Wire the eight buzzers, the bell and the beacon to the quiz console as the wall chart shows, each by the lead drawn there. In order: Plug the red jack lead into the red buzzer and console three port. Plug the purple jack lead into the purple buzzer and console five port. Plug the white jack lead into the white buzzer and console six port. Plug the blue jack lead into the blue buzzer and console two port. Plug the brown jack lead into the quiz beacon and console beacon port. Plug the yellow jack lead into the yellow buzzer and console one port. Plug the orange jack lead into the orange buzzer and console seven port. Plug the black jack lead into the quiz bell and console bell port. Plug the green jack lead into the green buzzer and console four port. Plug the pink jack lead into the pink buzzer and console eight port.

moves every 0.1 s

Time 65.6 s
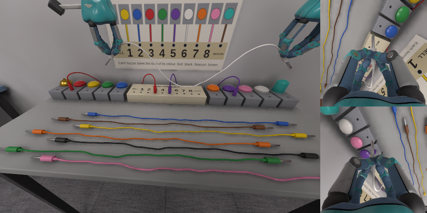C535 R591515340497598521403502477004t500496621i505500622m500514622r485500622e629450268 L463515351499597523406491534005t500503620i506500621m500485621r486500621e407451294 E500535

R518489517509508514500 L541490515508491485500m501523485r522499486
R518490517509508514500 L541490515508492485500m501523485r522499486
R517491517509508514500 L541491516507491486500m501523485r522499486e519503505
R518491517509509514500 L541491516507491486500m501523485r522499486e521502505
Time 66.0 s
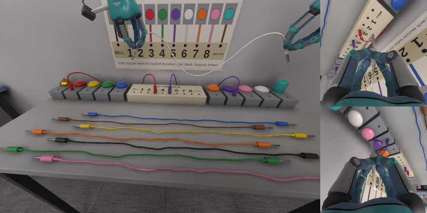C535 R598512348481592535402484488004t500496621i505500622m500514622r485500622e634452263 L481511358516593534403509521005t500503620i506500621m500485621r486500621e414453296 E500535

R518491516509509514500 L541491515508491486500m501523485r522499486
R517493515509508514500 L540493514508491485500t500485489i476500481m501525483r523499485
R515495514509508514500 L539496513508491485500t500486490i478500483m501523485r522499487
R515499513509508514500 L538498511508491485500m501523485r522499487
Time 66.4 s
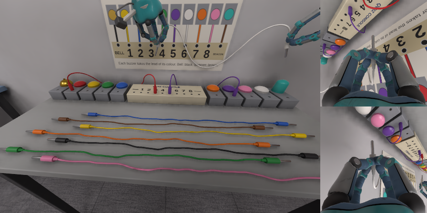C535 R605509356468581549407465497004t500496621i505500622m500514622r485500622e637456259 L499509365529583547405528510005t500503620i506500621m500485621r486500621e423456298 E500535

R515501511509508514500 L536501509508491486500t500485489i476500481m501525483r523499485
R514504509508508513500 L534504508507492487500t500486490i478500483m501523485r522499486
R513509507508507512500 L531509506506493487500t500485489i476500481m501525483r523499484e518512502
R509517505506506510500 L524516504505494490500t500486490i478500483m501523485r522499486
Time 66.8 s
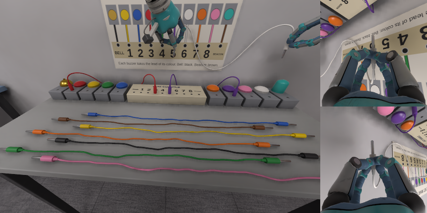C535 R611513360460567562415448502004t500496621i505500622m500514622r485500622e639461256 L513512369538572558411545503005t500503620i506500621m500485621r486500621e431461299 E500535

R507524502505504507500 L517524501504495493500m501523485r522499486
R503532498503502504500e501516499 L509532497503497496500m501523485r522498486
R501537494 L503537493502499498500m501523485r522498486
R499536489 L500537488m501523485r522498486
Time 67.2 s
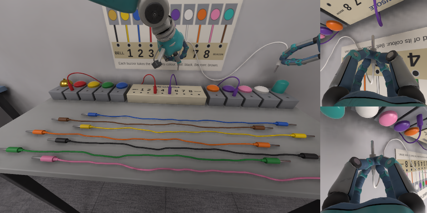C535 R612527359458563565418443502004t500496621i505500622m500514622r485500622e640469256 L516527368539568562413550501005t500503620i506500621m500485621r486500621e435470300 E500535

R499532484 L500532484m501523485r522498486
R499526481 L499526481m501523485r522498486
R498522480 L498521481m501523484r522498486
R498517484 L497518484m501523484r522498486
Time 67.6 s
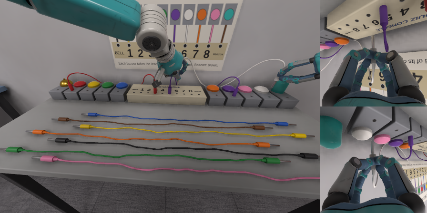C535 R611539352458563565418443503004t500496621i505500622m500514622r485500622e642474252 L516539361540567562413550501005t500503620i506500621m500485621r486500621e433479299 E500535

R499514488 L498515488m501523485r522498486
R499510492r524501484 L499510492m502523485r522498486
R500506496m501476483r524501484 L500506495m502523485r522498486
R500503498m501476483r524501484 L500502498m502523485r522498486
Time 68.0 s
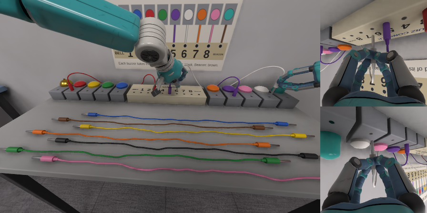C535 R611543349458563565418443502004t500496621i505500622m500514622r485500622e643476250 L516543358540568562413550501005t500503620i506500621m500485621r486500621e432483298 E500535

Rm501476483r524501484 Lm502523485r522498486
Rm501476483r524501484 Lm502523485r522498486
Rm501476483r524501484 Lm502523485r522498486
Rm501476483r524501484 L500499499m502523485r522498486
R502501499501500502500m501476483r524501484 L499500497499500500500m502523485r522498486
R504504498501500503500m501476483r524501484 L498502496498500500500m502523485r522498486
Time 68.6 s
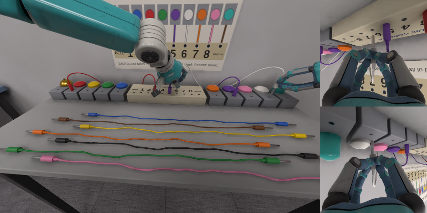C535 R611544349457562565419442502004t500496621i505500622m500514622r485500622e643478250 L516544357540568562413550501005t500503620i506500621m500485621r486500621e432483298 E500535

R503506498m501476483r524501484 L499503497m502523485r522498486
R500505500m501476483r524501484 L500505499m502523485r522498486
R498504501m501476483r524501484 L501505501m502523485r522498486
R498504501m501476483r524501484 L502504501m502523485r522498486
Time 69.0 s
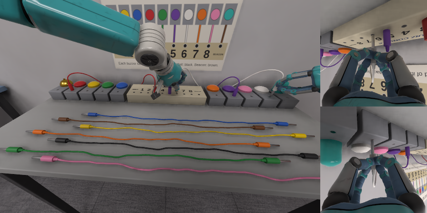C535 R612547349456562566419441502004t500496621i505500622m500514622r485500622e642481249 L515546357539569561413550500005t500503620i506500621m500485621r486500621e432484298 E500535

R500506500m501476483r524501484 L501505500m502523485r522498486e504502500
R500509499m501476483r524501484 L500508499m502523485r522498486e502504499
R500512499m501476483r524501484 L500511499i477500483r523500485e502508498
R500514499m501476483r524501484 L500515499e503511497
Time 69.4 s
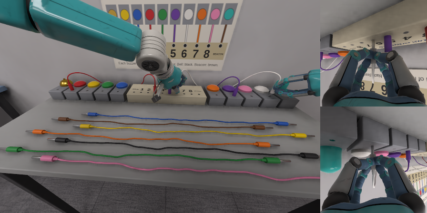C535 R612550350457561566419441502004t500496621i505500622m500514622r485500622e642484250 L516549358540568561413550500005t500503620i506500621m500485621r486500621e433486298 E500535

R500517499t500518486i471500475m501473480r527501481 L500518499t500484488i476500481m500525483r524500483
R501518499t500521484i469500471m501470476r530501477 L500517499499500500500t500482486i473500477m500528480r527500480
R500517498t500522482i466500467m500467473r534500473 L499517499t500480484i470500474m500531477r530500477
R500513499t500522482 L500513499t500479483i469500472m500532475r531500475
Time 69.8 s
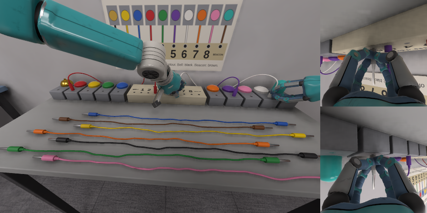C535 R612555350456561566420441501004t500496621i505500622m500514622r485500622e641488251 L516554358540568562414550501004t500503620i506500621m500485621r486500621e434489297 E500535

hold
R500507499 L500507499
R500501499 L500501499
R500496499 L500496499
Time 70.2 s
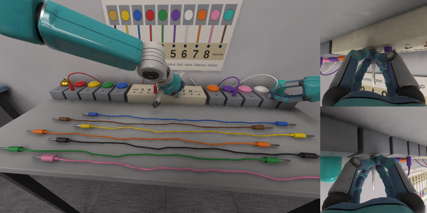C535 R612555350456561566419441502004t500496621i505500622m500514622r485500622e641488251 L516554358540568561413550500004t500503620i506500621m500485621r486500621e434489297 E500535

R500498499 L500497499
R500500498 L500500499r531500475
Rt500519485i469500472m500470477r530500477
Rt500516488i473500477m500474482r526500482
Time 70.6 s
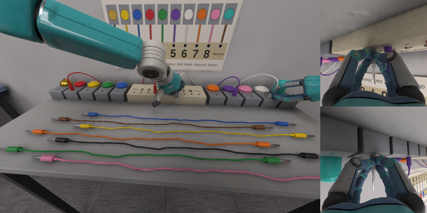C535 R612555350457562566419441502004t500497621i505500622m500514622r485500622e641487250 L516554357540569561413550500004t500503620i506500621m500485621r486500621e434489297 E500535

Rt500519486i470500474m500471479r529500479
Rt500521483i467500469m500469474r532500475
Rt500516488i474500479m500475483r526500483 Lt500480484i470500473m500531476r531500476
Rt500505497i491500495m500492496r508500496 Lt500490491i480500484m500523485r522500485
Rt500499500i501500500m500501500r499500500 Lt500508500i501500497m500505497r504500497
Rt500497500i502500500m500502500r498500500 Lt500520503i516500502m500492502r491500502
Rt500497500i503500499m500503500r497500500 Lt500519504i517500503m500490502r490500502
